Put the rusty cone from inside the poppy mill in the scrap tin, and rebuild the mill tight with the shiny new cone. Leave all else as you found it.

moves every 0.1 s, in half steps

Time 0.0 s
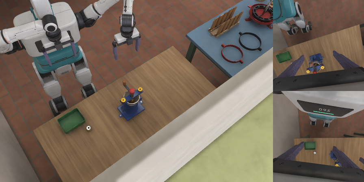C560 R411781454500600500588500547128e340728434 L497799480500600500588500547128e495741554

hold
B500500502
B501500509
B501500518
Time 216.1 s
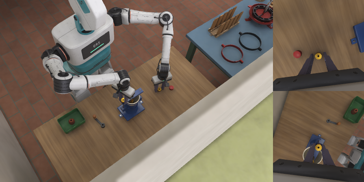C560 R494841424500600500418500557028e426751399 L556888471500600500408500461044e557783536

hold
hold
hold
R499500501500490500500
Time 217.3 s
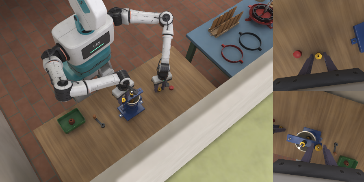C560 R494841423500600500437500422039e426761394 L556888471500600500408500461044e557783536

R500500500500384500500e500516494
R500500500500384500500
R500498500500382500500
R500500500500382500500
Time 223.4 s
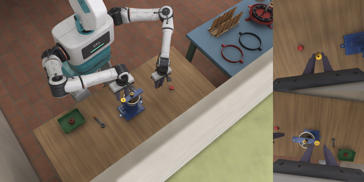C560 R491826422500600500419500442042e421753395 L551868467500600500419500441026e555773537

R439526459500492500500 L455416466500446500500
R432550455500490500500e432522469 L450418462501442501500
R432562455500490500500 L448420459501440501500
R436568456499488501500 L448422459500438500500
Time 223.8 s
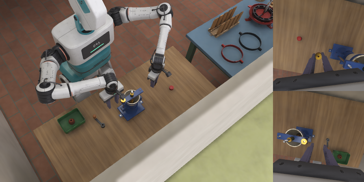C560 R477835412501600500423501436042e406758389 L540849459500600500452500412026e552762531

R439574459499488501500 L448422459500440500500
R442578462500488500503 L446422458500444500500
R449584466500490500500 L443426458501446501500
R460586475500492500500 L446432458500454500500
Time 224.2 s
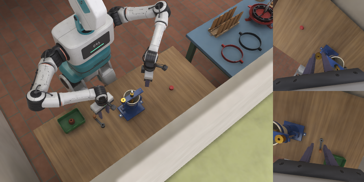C560 R464852404501600500429500430045e393768384 L528832450500600500494500400026e545752522

R476584485500494500500e490532493 L452442461500464500500e460460463
R489570492499496501500 L460462469500474500500
R497548497 L474490480500486500500
R500526500 L487504490499494501500
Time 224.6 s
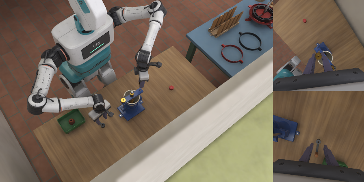C560 R461868401500600500432500427045e393774383 L519824443501600500514500401026e538746515

R500510500 L497504497
hold
L500500500500500500500
hold
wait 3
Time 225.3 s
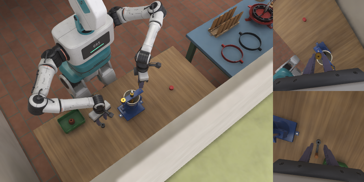C560 R461869401500600500431500427045e393775383 L519824443500600500515500401026e538747515

R500512500 L503514500
R501528499 L506530500
R501550499 L504546501
R500564500 L501554501
